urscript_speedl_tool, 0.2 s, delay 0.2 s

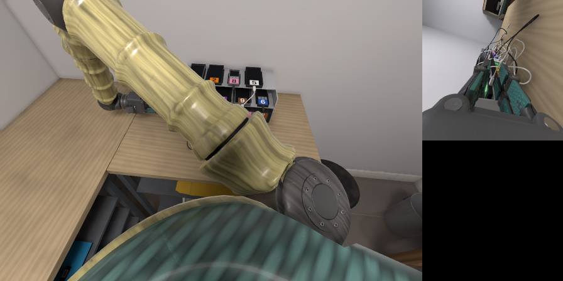R -199 523 608, 99 12 -1, -12 99 -1, 20. Base. Head -49 51. Camera 629, 0 78 62, 100 0 0

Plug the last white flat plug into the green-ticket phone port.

speedl(in_tool([0.077, -0.063, -0.078, -1.30, -0.16, -0.21]), a=5)
rq_move(210)
set_base([0.000, 0.000, 0.00])
set_head([0.00, 0.00])
